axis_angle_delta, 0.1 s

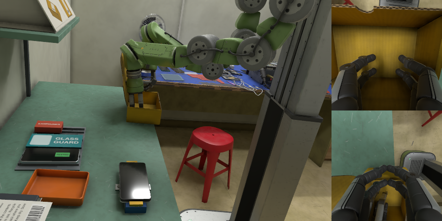R 461 -241 917, 2 1 -100, -100 -7 -2, 0, tips 19 -6 147, 18 7 147, -18 8 144, -18 -5 144. L 478 -90 861, -18 -2 -98, -7 100 0, 50, tips 19 33 146, 18 -33 147, -18 -32 147, -18 30 146. Base. Camera 451 1033 1336, -8 -92 -38, -99 3 13

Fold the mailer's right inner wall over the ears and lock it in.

right position: -0.4 0.0 -2.4; rotation: -0.40 0.90 -0.15 1.4; gripper: 0.0; thumb: 0.0 0.4 -0.2; index: 0.0 -0.5 -0.2; middle: 0.0 -0.5 0.0; ring: 0.0 0.2 0.0
left position: -0.5 0.2 -1.4; rotation: 0.14 0.99 -0.05 1.9; gripper: 5.0; thumb: 0.0 0.0 0.0; index: 0.0 0.0 0.0; middle: 0.0 0.9 0.0; ring: 0.0 -0.7 0.0
base: 0.0 0.0 0.0
